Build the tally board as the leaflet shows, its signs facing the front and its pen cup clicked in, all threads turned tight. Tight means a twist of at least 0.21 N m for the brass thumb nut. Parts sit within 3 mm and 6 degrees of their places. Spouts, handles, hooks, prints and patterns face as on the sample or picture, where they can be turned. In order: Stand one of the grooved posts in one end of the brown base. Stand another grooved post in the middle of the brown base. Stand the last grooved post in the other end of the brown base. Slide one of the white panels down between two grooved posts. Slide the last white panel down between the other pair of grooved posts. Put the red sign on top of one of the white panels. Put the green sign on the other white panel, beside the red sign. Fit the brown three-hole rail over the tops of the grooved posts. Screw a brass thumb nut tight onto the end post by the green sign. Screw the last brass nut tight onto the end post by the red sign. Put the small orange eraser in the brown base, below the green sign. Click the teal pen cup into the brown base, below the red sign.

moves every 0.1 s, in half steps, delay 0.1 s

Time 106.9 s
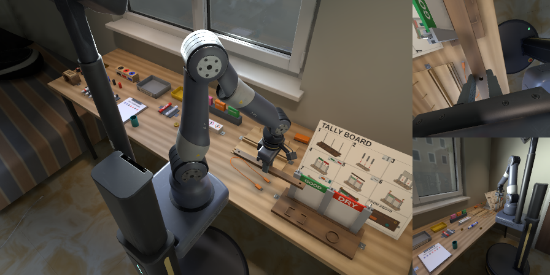C545 R548702409500600501438500421023e494580397

R620472449
R621478453
R623482457
R612490465
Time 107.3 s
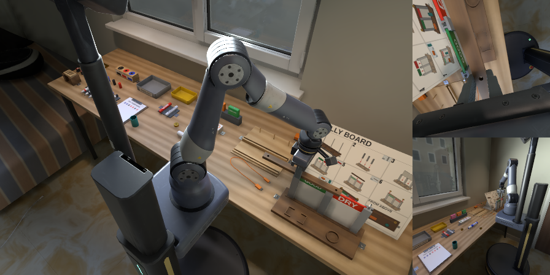C545 R571697399499600500438499422023e509584395

R601500474
R578512482
R553522489
R526522495500502497500
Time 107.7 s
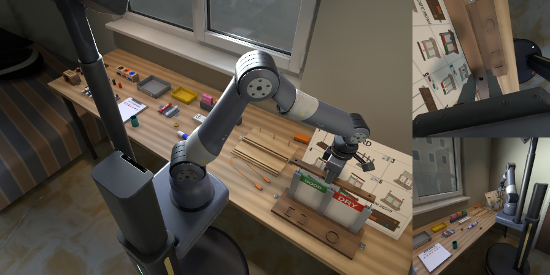C545 R596696391499600500438499422023e525592392

R510518497
R502510499
R498502501
hold
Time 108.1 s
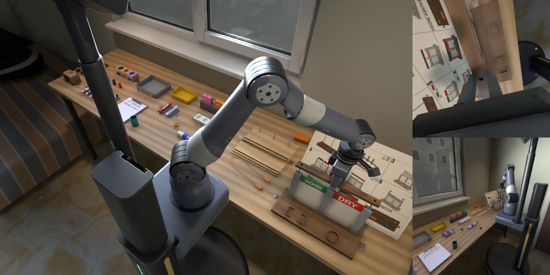C545 R600700390500600500437500422023e529595392

hold
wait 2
R500502500
R500506500
R497510500
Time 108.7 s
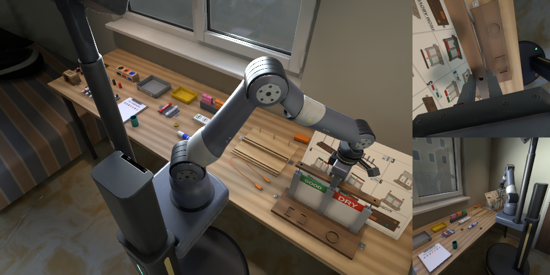C545 R600701390500600500437500422023e529595392

R497510500
R497510500
R498510501
R498510501
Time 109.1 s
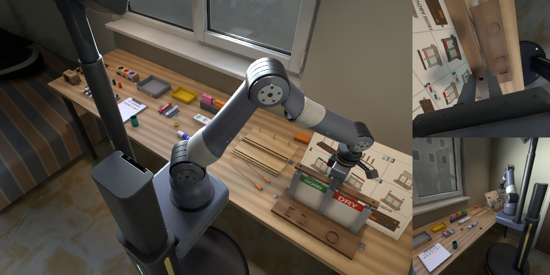C545 R600703390500600500437500422023e530596392

R500508500
R499504498
hold
hold
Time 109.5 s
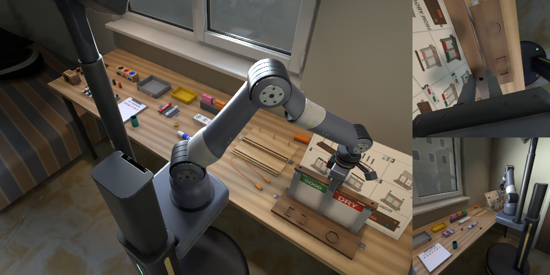C545 R600705390500600500437500422023e531596392

hold
R500508500
R500518500
R498522501
R498520501
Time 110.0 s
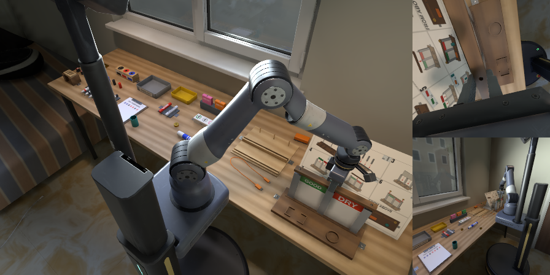C545 R600708390500600500437500422023e532597392

hold
hold
R499500498
hold
hold
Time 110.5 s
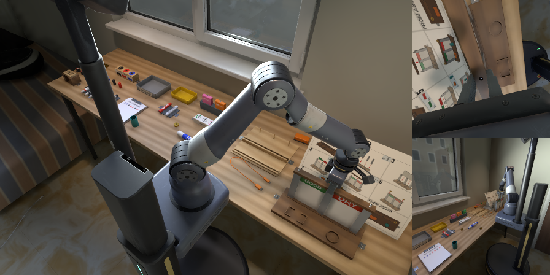C545 R600710390500600500437500422023e533598392

hold
R498500501
hold
hold
R498500501500500500516
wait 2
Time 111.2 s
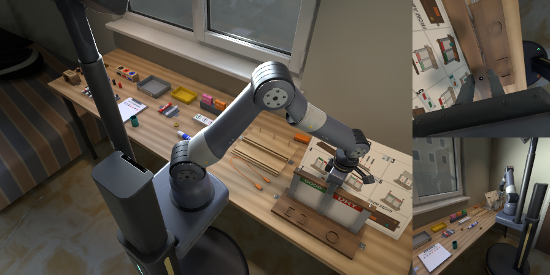C545 R600710391500600500437500422033e533598392

hold
hold
hold
R499484498500500500512
R497468500
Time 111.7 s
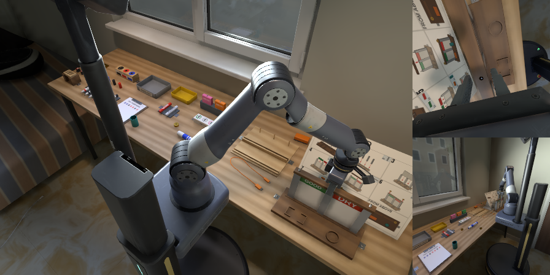C545 R600710391500600500437500422039e533598392

R495452504
R487446510500502500500
R468452527500504500500
R447468546500504500500
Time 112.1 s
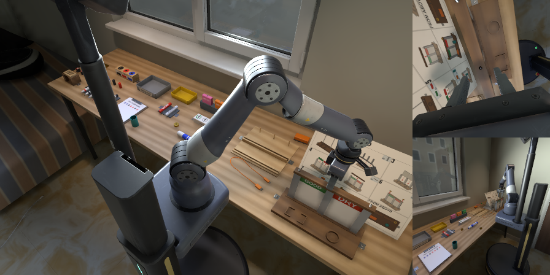C545 R598700392500600500436500423051e528594392

R427484565500504500500
R414494578500506500500
R406504584500506500500
R403510587501506502500
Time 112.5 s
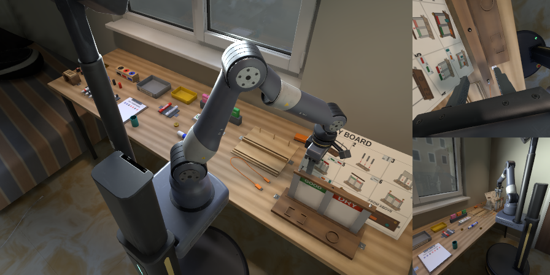C545 R584696405500600500434500425051e516587398

R404512585501506502500
R404512585501508502500
R404512585500508500500
R404512585500506500500
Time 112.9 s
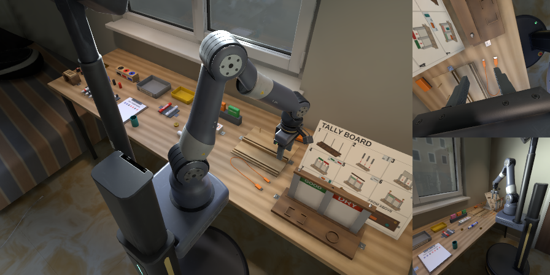C545 R560699426500600499429499429051e504583403

R404514585503506500500
R407514586503506500500
R405512587501506502500
R404512588501506502500
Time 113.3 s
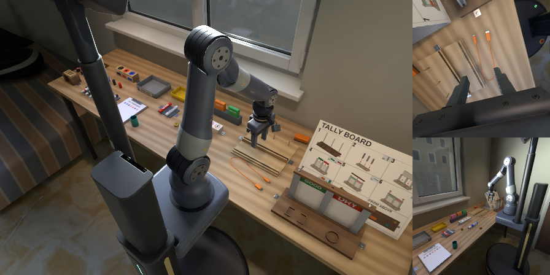C545 R539702445501600499426500432051e495581408

R403514587501508502500
R405514587501508502500
R404514588502506503500
R405514587502506503500
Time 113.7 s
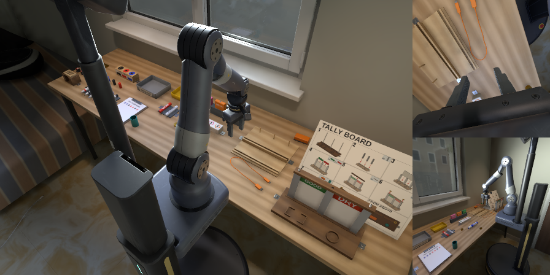C545 R518705464501600499423500437051e490582415

R405516587501506502500
R404518588501506502500
R404520588501508502500
R404522588501508502500
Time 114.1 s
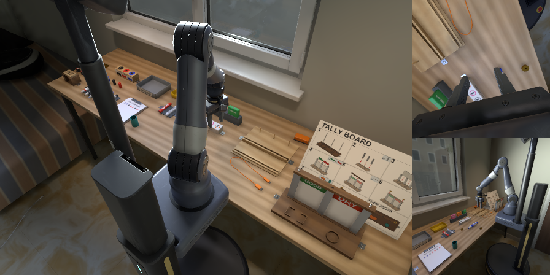C545 R497709482500600499420500440051e485585427

R405526587501506502500
R405530587501506502500
R409532584501506502500
R412536582501506502500
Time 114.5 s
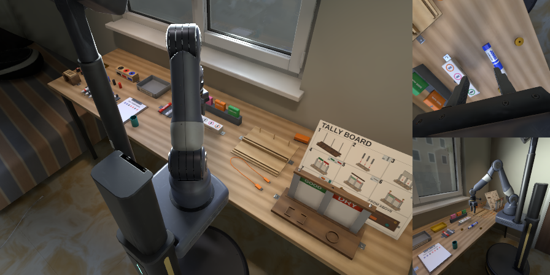C545 R477715501500600499417500445051e478592442

R418540577501506502500
R425542569503506500500
R431548561503506500500
R439552555501506502500
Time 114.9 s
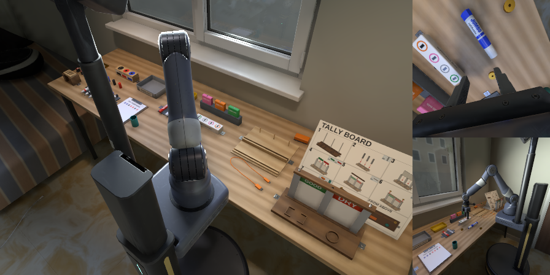C545 R459724516501600499414500448051e469603456

R452556545
R464558536501504502500
R476554524
R485548514
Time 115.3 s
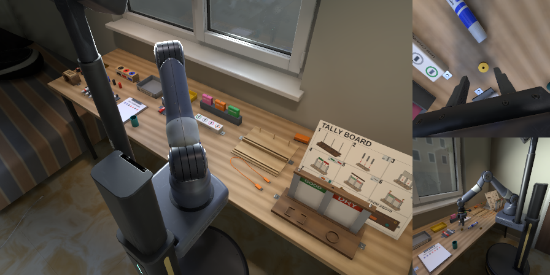C545 R449736526500600499413500451051e462616466

R494534505
R497522500
R499508498
hold
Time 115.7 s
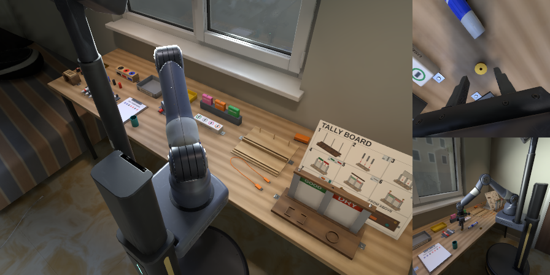C545 R448743527500600500413500451051e460622470

R502500499500502500500
hold
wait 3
R500496497
R502496496
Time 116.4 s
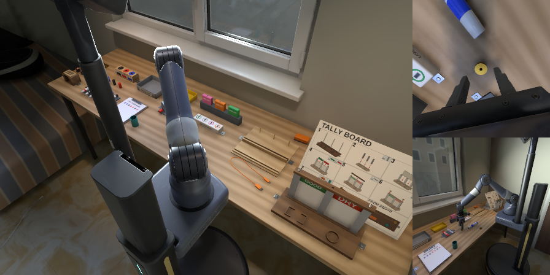C545 R448744527500600500412500452051e460623470

hold
hold
hold
R502508496500500500494
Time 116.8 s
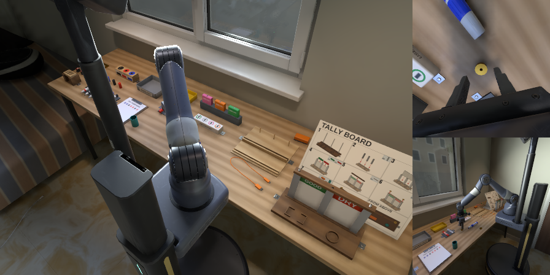C545 R448743527500600500412500452051e460622470

R502520493
R502530493
R502532496
R502528499
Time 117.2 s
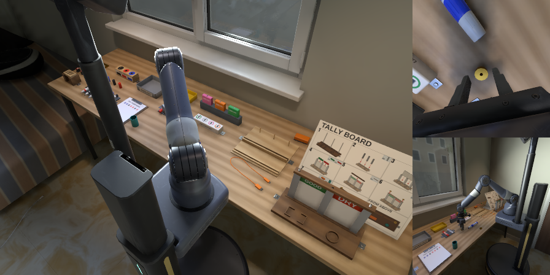C545 R448748526500600499412500452045e460625471

R502518499
R502508499
hold
hold
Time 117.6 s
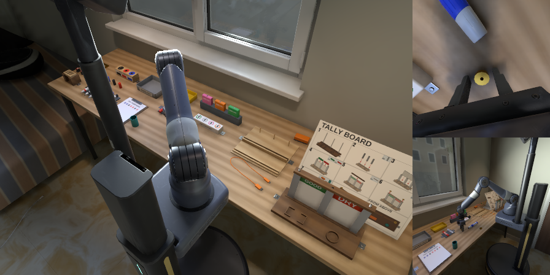C545 R448752526500600499412500452045e460628473

hold
R499498498500500500460
R499498498500500500460
R500498497500500500460
R500498497500500500465
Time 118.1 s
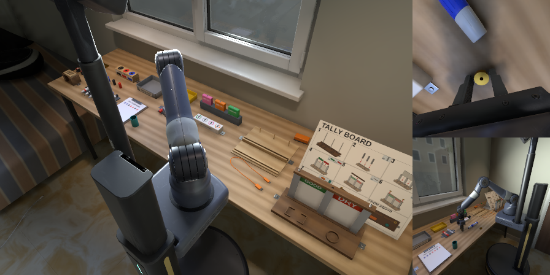C545 R448752526500600499412500452030e460628473

hold
hold
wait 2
R502484499
R503466498
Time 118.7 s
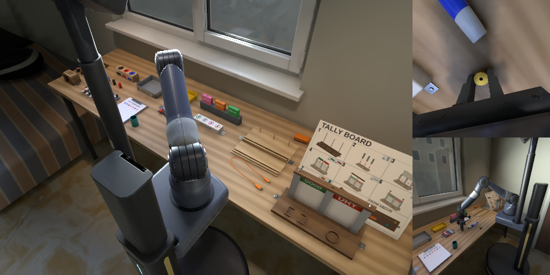C545 R448752526500600499412500452026e460628473

R507444492
R513428487
R520420480
R527422473
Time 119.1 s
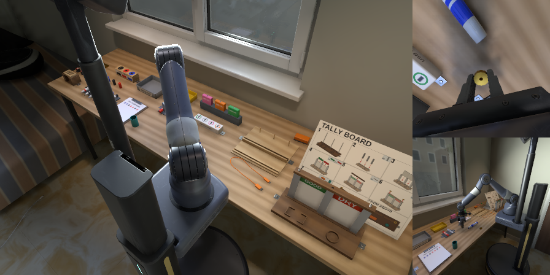C545 R450741525500600500412500452026e461620469

R535430467
R540436461
R550440453
R559442446499502498500
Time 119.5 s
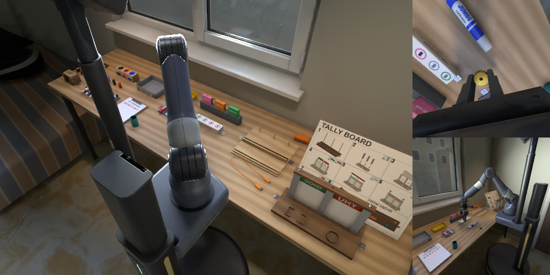C545 R457726518500600500412500452026e466607459

R563450441
R567454437
R577456430500500500500
R582460426
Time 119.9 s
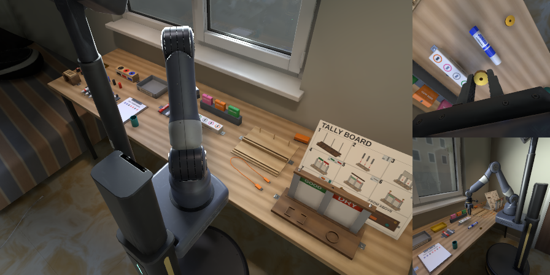C545 R470715506500600499412500453026e474595447

R584466422
R587472419
R591474416499502498500
R594478416
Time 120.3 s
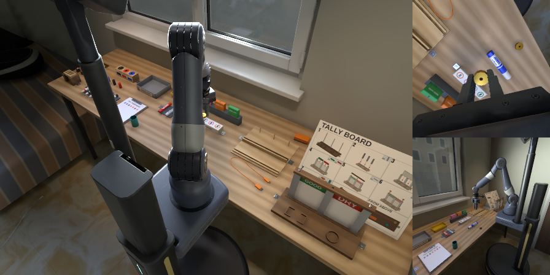C545 R489707489500600500412500453026e481586431

R596482415
R598482411
R595484413
R596486412500502500500
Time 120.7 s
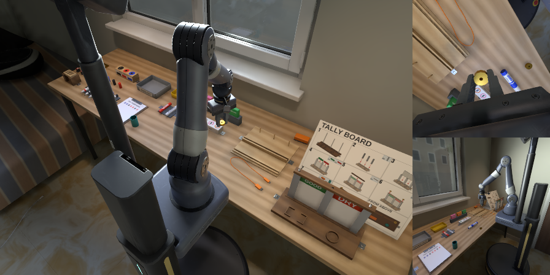C545 R509703471500600500411500454026e486582417

R599488412
R599488412
R599488412
R597486413
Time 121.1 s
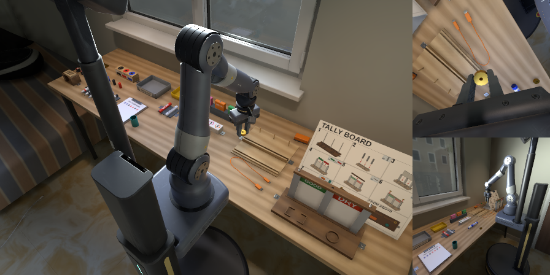C545 R530700452499600500411499455026e490580408

R596486415
R597488413498502497500
R597488413
R597490413
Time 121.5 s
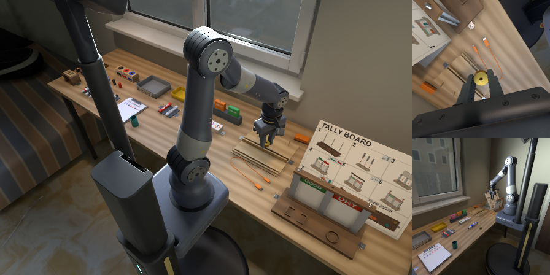C545 R550697433499600500411500455026e495581404

R593496417
R580502430
R560508447
R544516463
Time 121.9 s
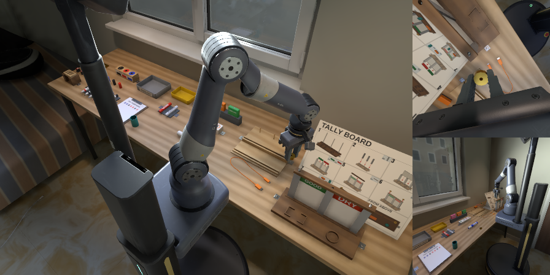C545 R569696415500600500411500455026e506583400

R527518479
R511516491500500500500
R503510498
hold
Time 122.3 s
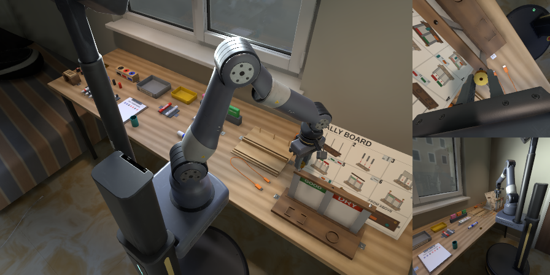C545 R575699410500600500411500455026e512586399

hold
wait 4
R498500501
hold
hold
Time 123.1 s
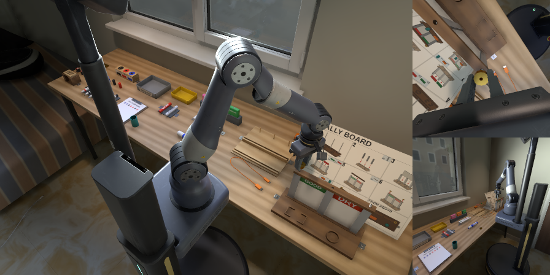C545 R576700410500600500410500455026e512586399

hold
R499500498
R499506498
R499510498
R497510500
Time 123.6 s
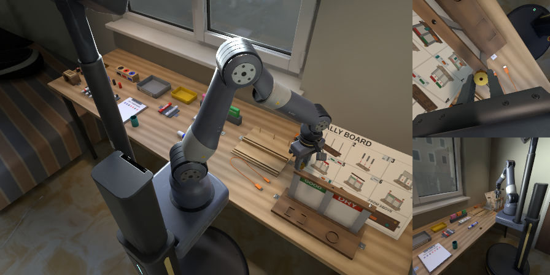C545 R576701410500600500410500455026e513586399

R497510500
R499512498
R500512500
R500510500
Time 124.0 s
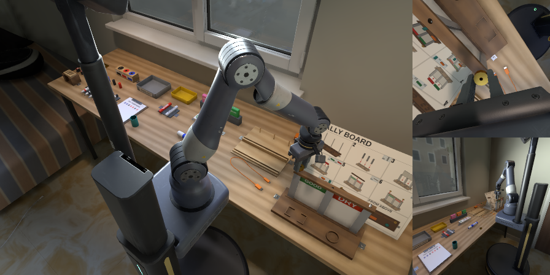C545 R575704410500600500410500455026e514587400

R500508500
R500506500
R500500500
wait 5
R500500500500536500506
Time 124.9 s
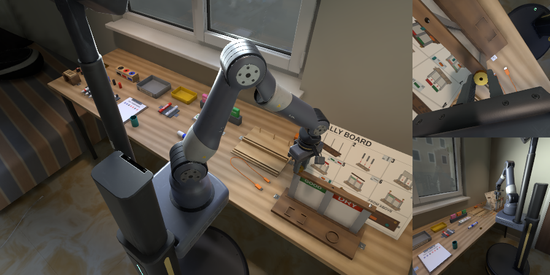C545 R575705410500600500411500455025e515587400

R500500500500572500500
R500500500500592500500
R500500500500604500500
R500500500500610500500
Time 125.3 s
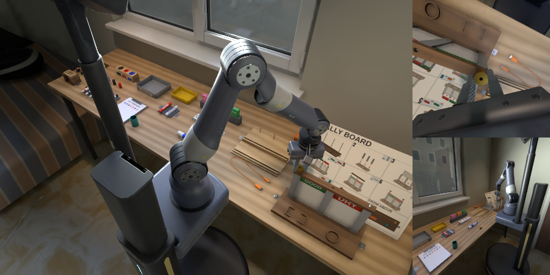C545 R575705410499600500400500509025e516587400

R500500500500610500500
R500500500500610500500
R500500500500610500500
R500500500499610498500
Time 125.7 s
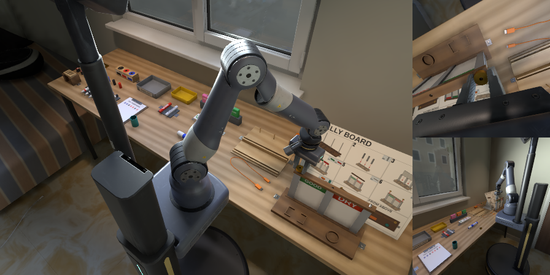C545 R575705410499600500440500580025e516587400

R498500501499608498500
R498500501500612500500
R498500501500612500500
R498500501500612500500
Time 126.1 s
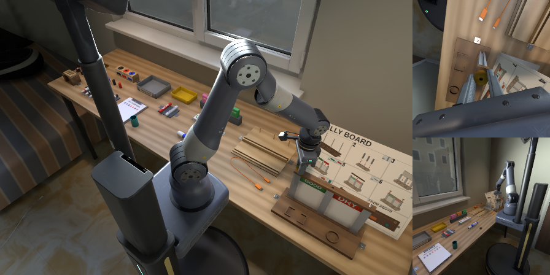C545 R575705410500600500519500598025e516587400

R500500503500610500500
R500500503500612500500
R500500503500610500500
R500500503500612500500
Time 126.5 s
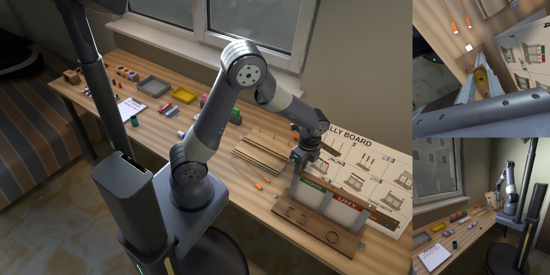C545 R575705410499600500585501552025e516587400

R501500502502612499500
R501500502502612499500
R501500502500610500500
R501500502500608500500
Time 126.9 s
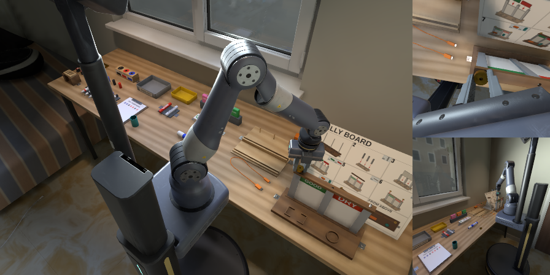C545 R575705410499600500596501471025e516587400

R501500502502608499500
R501500502500598497500
R501500502500582500500
R501500502500550500500
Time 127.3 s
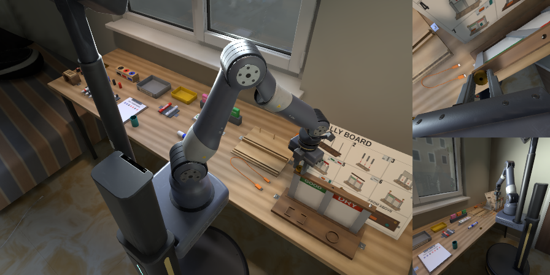C545 R575705410500600500556500417025e516587400

hold
hold
hold
R501500502500464500510
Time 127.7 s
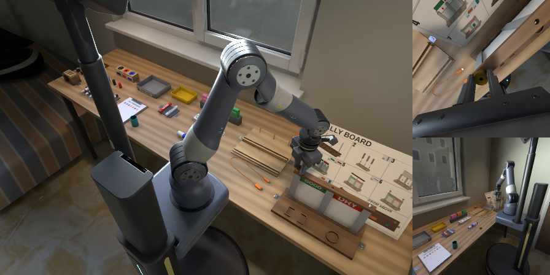C545 R575705410499600500536500407025e516587400

R501500502500426500509
R501500502502402499500
R498500501502390499500
R497500500500386500500
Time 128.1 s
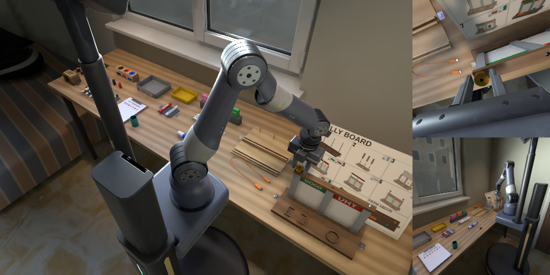C545 R575706410499600501581501441034e516588400

R499500498500384500500
R499500498500388500500
R499500498500386500500
R500500500500386500500
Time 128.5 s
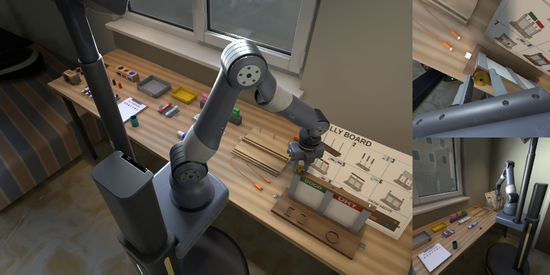C545 R575706410499600500597501523034e516588400

R500498500502386499500
R500498500500384500500
R499500498500386500500
R500500500500386500500
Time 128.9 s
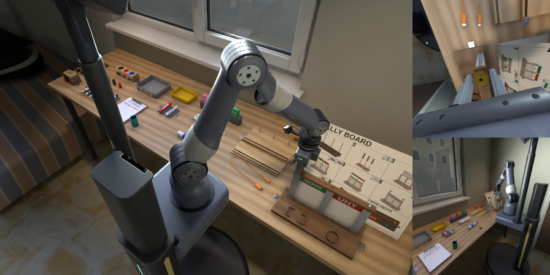C545 R575706410499600500555500584034e516587400

R499500498500386500500
R500498500500386500500
R500498500500386500500
R498500501500386500500
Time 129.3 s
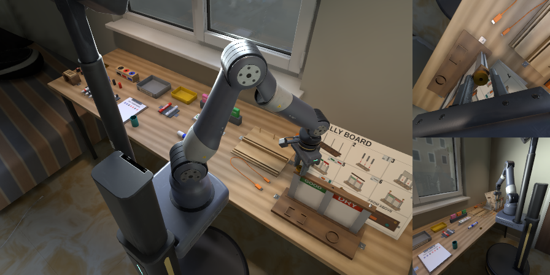C545 R575706410499600500462500592034e516588400

R497500500500384500500
R499500498500384500500
R499498498500384500500
R500500500500384500500
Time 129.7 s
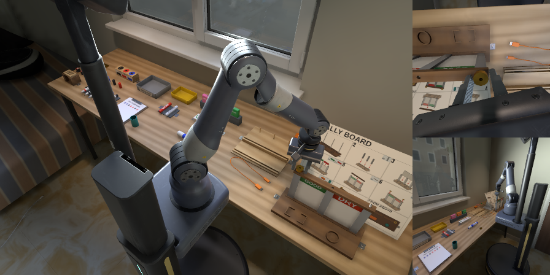C545 R575706410499600500405500531034e516587400

R500500500500384500500
R500500500500386500500
R500498500500388500500
R499498498500400500500
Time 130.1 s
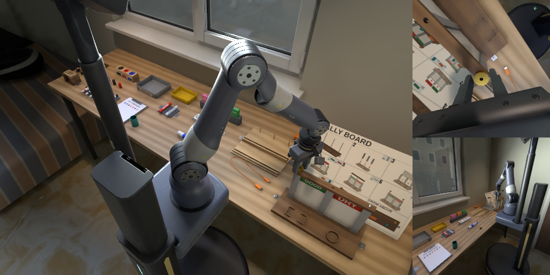C545 R575706410499600500415499447034e516588400

R499500498500416500500
R499500498500448500500
hold
hold
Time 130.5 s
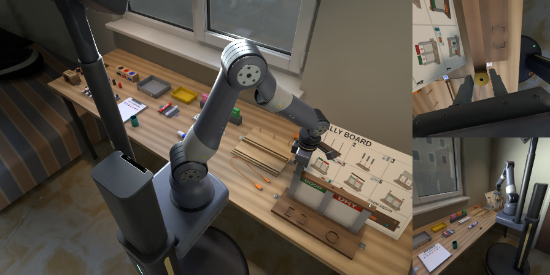C545 R575706410499600500452499412034e516588400

hold
R500500500500536500488
R500500500500574500500
R498500501500596500500
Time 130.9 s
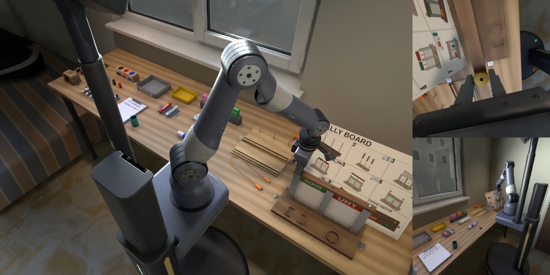C545 R575706410499600500442499418031e516588400

R498500501500610500500
R498500501500612500500
R498500501500612500493
R498500501500616500504
